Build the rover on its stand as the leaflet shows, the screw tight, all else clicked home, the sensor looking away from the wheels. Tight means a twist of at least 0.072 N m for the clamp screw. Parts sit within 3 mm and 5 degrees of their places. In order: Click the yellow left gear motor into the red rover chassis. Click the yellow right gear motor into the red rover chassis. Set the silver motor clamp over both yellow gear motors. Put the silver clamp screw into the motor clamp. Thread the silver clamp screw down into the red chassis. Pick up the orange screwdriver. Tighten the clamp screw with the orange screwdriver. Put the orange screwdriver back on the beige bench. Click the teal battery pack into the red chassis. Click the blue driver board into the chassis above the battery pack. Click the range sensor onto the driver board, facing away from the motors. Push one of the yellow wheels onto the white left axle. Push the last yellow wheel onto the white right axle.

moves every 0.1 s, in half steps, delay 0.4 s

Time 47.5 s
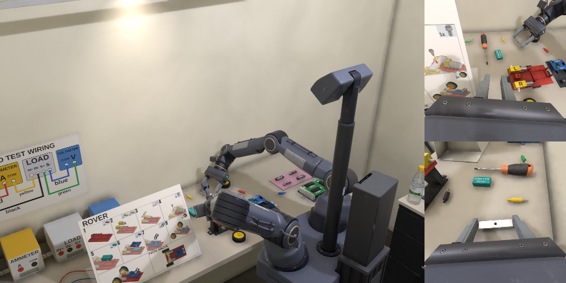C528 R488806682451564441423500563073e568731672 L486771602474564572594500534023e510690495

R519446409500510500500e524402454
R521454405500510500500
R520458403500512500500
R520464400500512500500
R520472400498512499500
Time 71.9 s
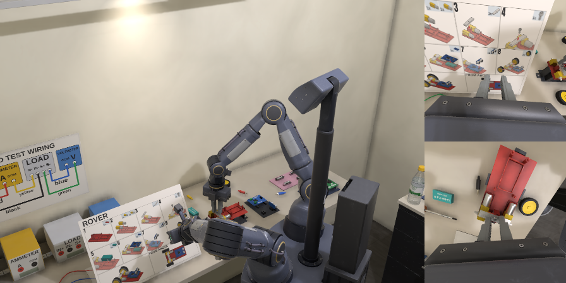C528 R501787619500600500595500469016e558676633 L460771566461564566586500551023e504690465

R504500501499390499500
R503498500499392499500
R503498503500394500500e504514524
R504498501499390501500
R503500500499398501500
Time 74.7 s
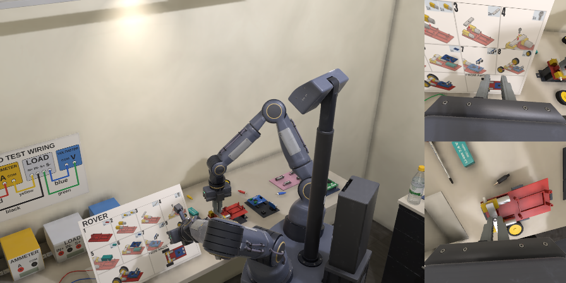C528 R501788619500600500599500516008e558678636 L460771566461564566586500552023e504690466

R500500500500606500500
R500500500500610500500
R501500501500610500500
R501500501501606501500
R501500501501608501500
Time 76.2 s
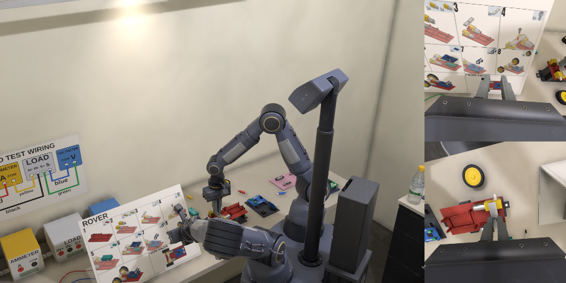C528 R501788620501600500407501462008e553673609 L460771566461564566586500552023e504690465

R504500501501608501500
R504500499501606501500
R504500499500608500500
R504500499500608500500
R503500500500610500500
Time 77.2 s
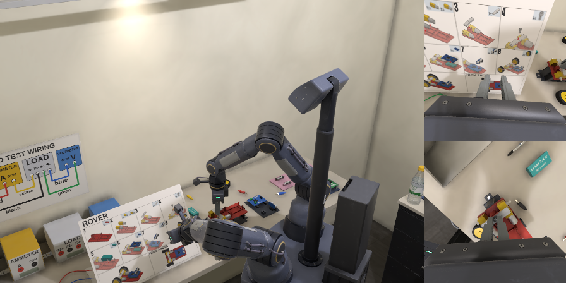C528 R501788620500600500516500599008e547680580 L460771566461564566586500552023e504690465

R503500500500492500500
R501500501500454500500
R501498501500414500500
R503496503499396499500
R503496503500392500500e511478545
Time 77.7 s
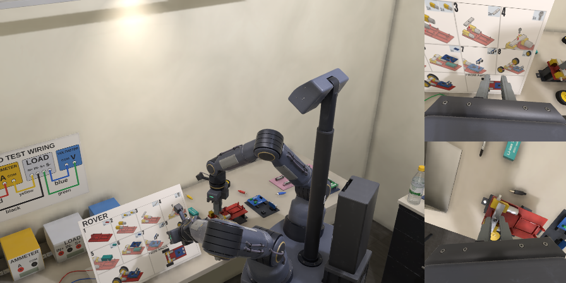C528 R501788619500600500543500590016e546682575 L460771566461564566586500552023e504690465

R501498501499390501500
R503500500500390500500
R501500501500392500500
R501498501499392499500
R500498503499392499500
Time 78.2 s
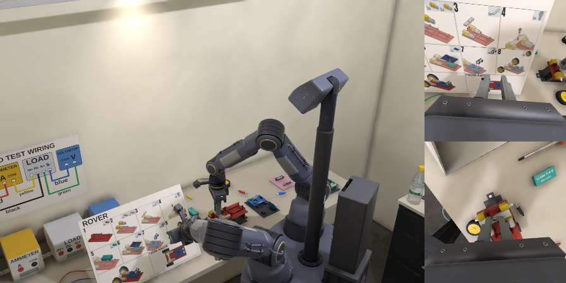C528 R501787620500600501463500593016e548677585 L460771566461564566586500552023e504690465

R501498501499390501500
R500498500499390501500
R503498500500392500500
R500500500500394500500
R501500499499392499500
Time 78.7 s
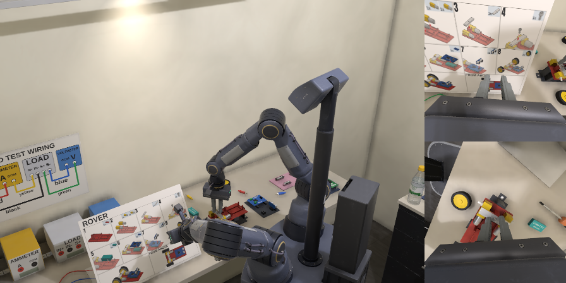C528 R501788620500600500400500509016e552673601 L460771566461564566586500551023e504690465

R500498500499390499500
R503498500500392500500
R503498500499392501500
R501498499499392501500
R501500499500392500500
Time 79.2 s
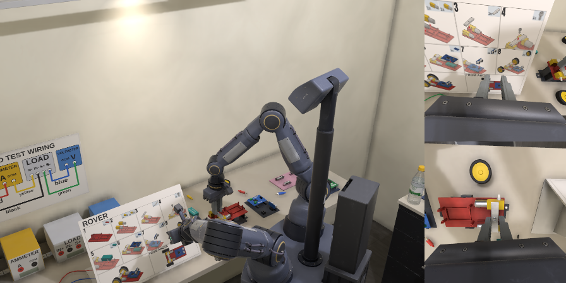C528 R500788620501600500439501421016e554672613 L460771566461564566586500552023e504690465

R503500497500392500500
R504498499500394500500e504508530
R503498500500392500500
R504500499500392500500
R504500499499392499500
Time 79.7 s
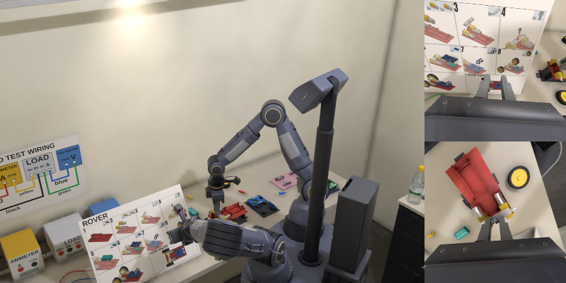C528 R500788619500600500535500406016e556674624 L460771566461564566586500552023e504690465

R506500500499390499500
R504498501500392500500
R504498501500390500500
R503500500499394501500
R503500500499390501500
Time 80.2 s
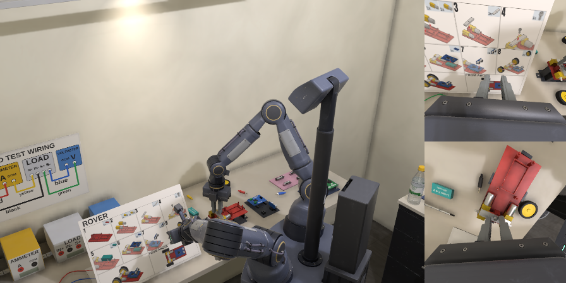C528 R501788619501600500595499469016e557676631 L460771566461564566586500552023e504690465

R504498501500392500500
R504498501500392500500
R504500501500392500500
R501500501500392500500e501516524
R501500501499400499500
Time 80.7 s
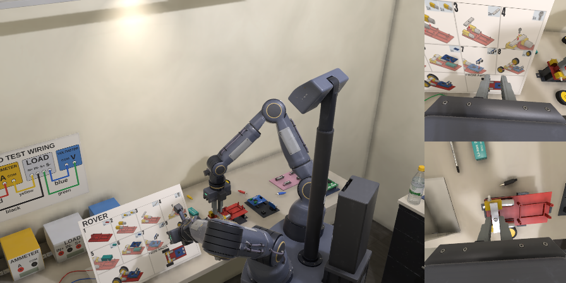C528 R501787619500600501570500572016e558680642 L460771566461564566586500552023e504690465

R501498501500436500500
hold
hold
R503500500500500500492
hold
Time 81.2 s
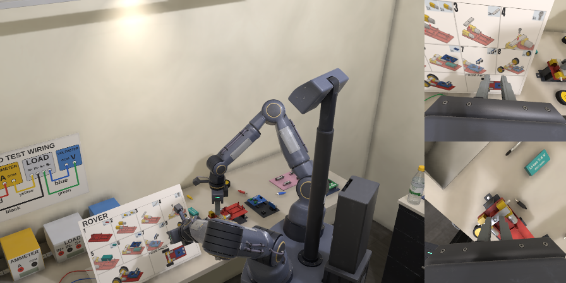C528 R501788620501600500492500600016e559684648 L460771566461564566586500552023e504690465

hold
hold
hold
hold
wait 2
R501498499500546500500
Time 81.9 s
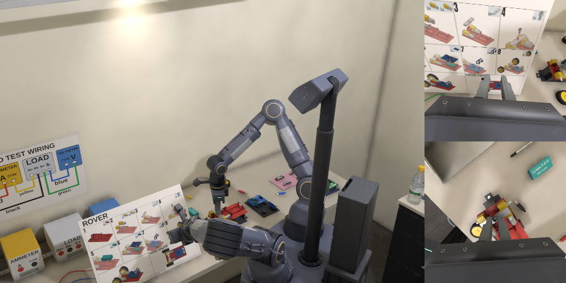C528 R501788620500600501489499599008e559685648 L460771566461564566586500552023e504690465

R503500497500590500500
R503500497500608500500
R501500499499608501500
R501500499501608501500
R501500499501608501500
R501500499500612500500
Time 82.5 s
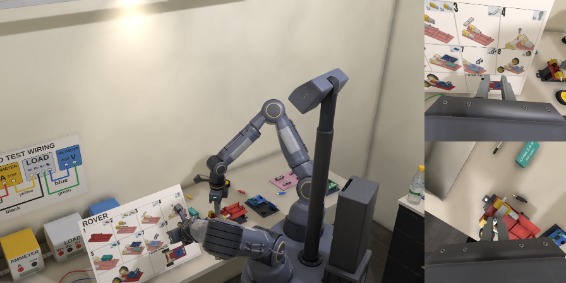C528 R501788620500600501530499595008e559683646 L460771566461564566586500552023e504690465

R500500500500608500500
R499500499500610500500
R499500499500608500500
R500500500501608501500
R500500500501608501500
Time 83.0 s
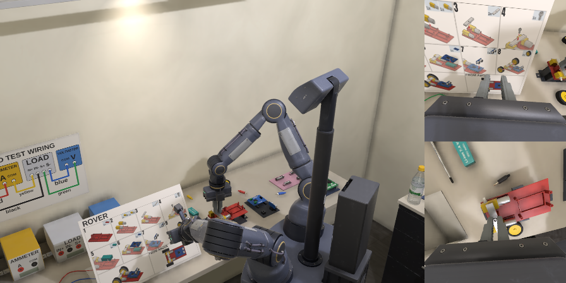C528 R501788619500600500597500525008e558678638 L460771566461564566586500552023e504690465

R500500500500608500500
R499500501500608500500e490490459
R499500501501608501500
R500500500501610501500
R501500501501610501500
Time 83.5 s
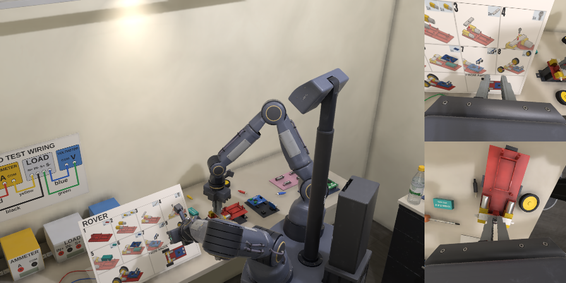C528 R501788619501600500566500425008e556675628 L460771566461564566586500552023e504690465

R501500501500608500500
R501500501500608500500
R501500501501610501500
R501500501501606501500
R503500500501608501500
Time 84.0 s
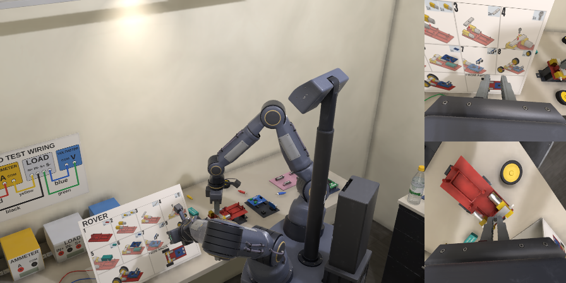C528 R501788620501600501482501402008e555673619 L460771566461564566586500552023e504690465

R503500500501608501500
R503500500501608501500
R503500500500606500500
R503500500500608500500
R504500499501608501500e490510445
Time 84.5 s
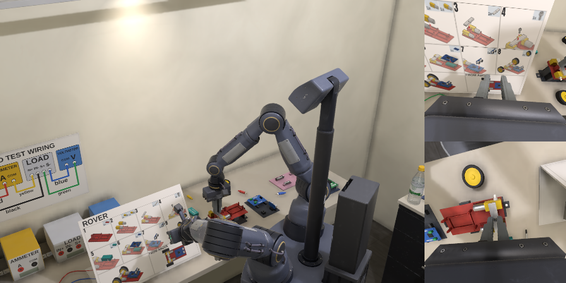C528 R501788620501600500407501464008e553672608 L460771566461564566586500552023e504690465

R504500499501610501500
R504500499501610501500
R504500499500608500500
R504500499500610500500
R504500499500610500500
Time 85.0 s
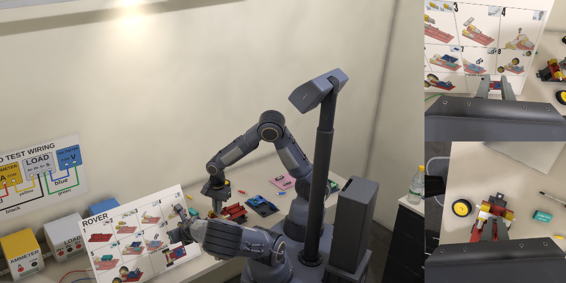C528 R501788620500600500425500567008e550675592 L460771566461564566586500552023e504690465

R504500499501608501500
R504500499501600501508
R503500500500562500500
hold
R501500501500504500500
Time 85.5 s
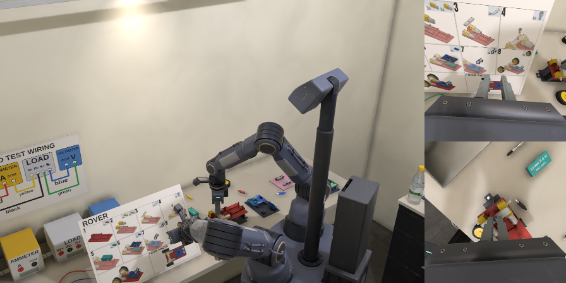C528 R501788620500600500507500600008e547679582 L460771566461564566586500552023e504690465

R503500500500492500500
R503498500500454500500
R503498503500414500500
R503498503500396500500
R503498503500390500500
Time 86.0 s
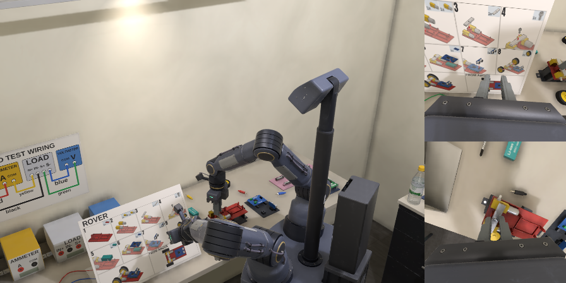C528 R501788619500600500542500591016e546682576 L460771566461564566586500552023e504690465

R501496501500390500500
R501498501500392500500
R501498501500392500500
R501498501499390499500
R501498501497392500500
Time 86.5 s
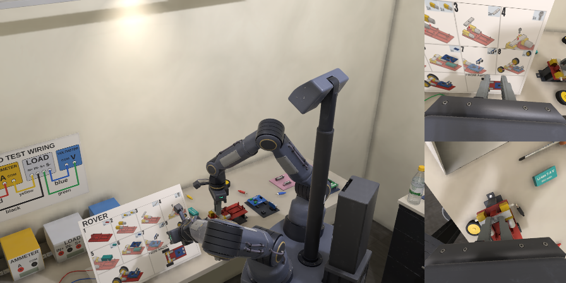C528 R501788620500600500454500589016e549676588 L460771566461564566586500552023e504690465

R501500501497390500500
R501500501500392500500
R500498500500392500500
R501498499500394500500e506498537
R501500499500392500500
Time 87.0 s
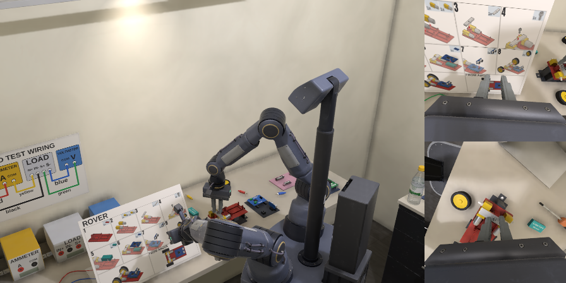C528 R501788620500600500400500509016e552673602 L460771566461564566586500552023e504690465

R501498499500390500500
R501498501499390499500
R503498500499392499500
R501500499499392501500
R503500497499392501500
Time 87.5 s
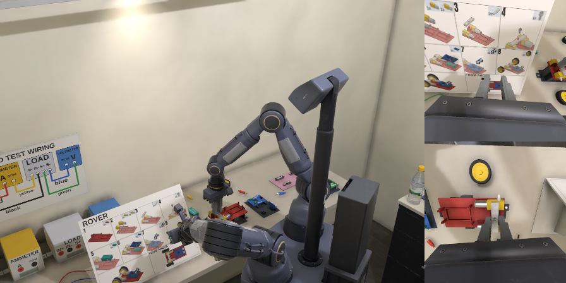C528 R500788620500600501439501421016e554672613 L460771566461564566586500552023e504690465

R503500500500390500500
R503498500500390500500
R503498500500394500500
R504498499500390500500
R504500499500392500500
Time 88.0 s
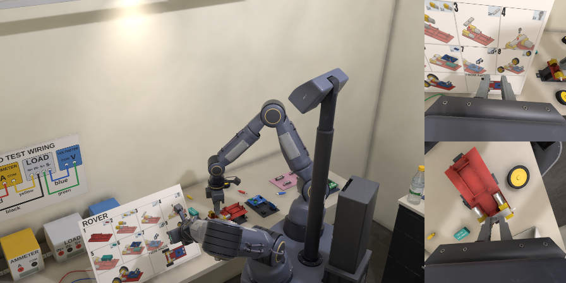C528 R500788619500600500526500403016e555673622 L460771566461564566586500551023e504690465

R504500499499390499500e503512528
R504500499499390499500
R503498500500392500500
R504498501500394500500
R504500501500392500500
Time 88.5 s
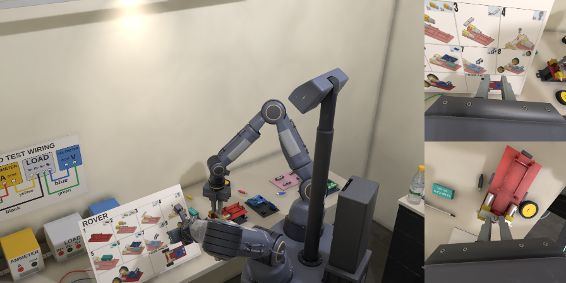C528 R501788619500600501595500469016e557676632 L460771566461564566586500551023e504690465

R504500501499390501500
R504498501499392501500
R504498501500392500500
R503500500500390500500
R501500501499398499500
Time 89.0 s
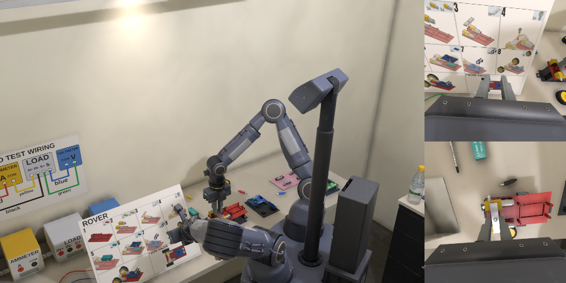C528 R501788619500600501570500571016e558680642 L460771566461564566586500552023e504690465

R501498501500436500500
R501498501500476500500
R503500500
R503500500500500500492
hold
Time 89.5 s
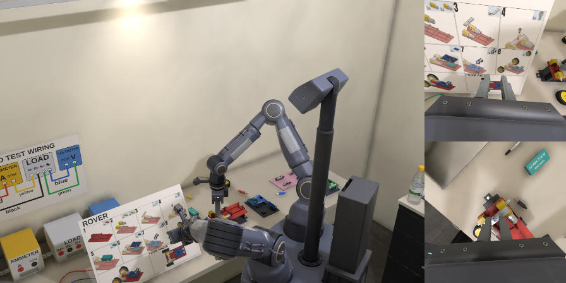C528 R501788620500600500490500600016e559685649 L460771566461564566586500552023e504690465

hold
hold
hold
hold
R501500499500546500500
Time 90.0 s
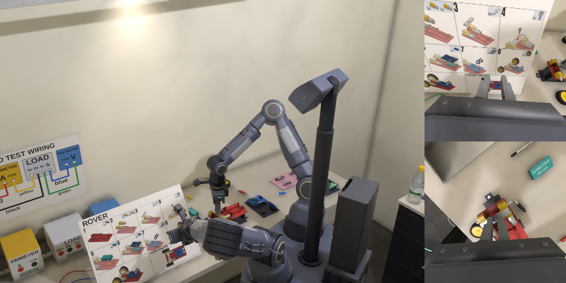C528 R501788620500600500488500599008e559685649 L460771566461564566586500552023e504690465

R501500499500590500500
R501500499500610500500
R501500499501610501500
R501500499501610501500
R501500499500608500500
R501500499500608500500
R501500499500610500500
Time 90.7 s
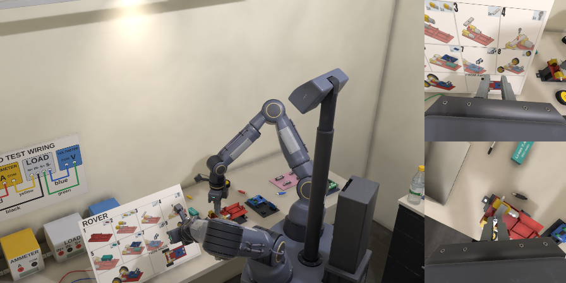C528 R501788620501600500549500587008e558681643 L460771566461564566586500552023e504690465

R501500499501610501500e493484459
R501500499501610501500
R500500500500608500500
R500500500500606500500
R500500500500608500500
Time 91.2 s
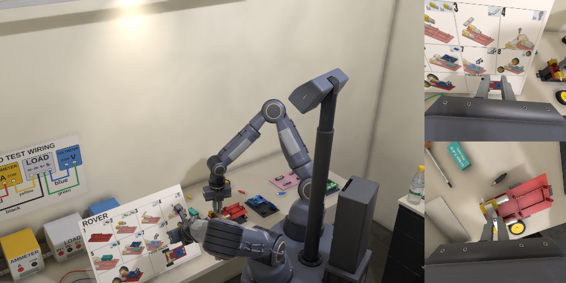C528 R501788619500600500600500506008e557677634 L460771566461564566586500552023e504690465

R500500500500610500500
R500500500500610500500
R501500501501608501500
R501500501501610501500
R501500501500610500500
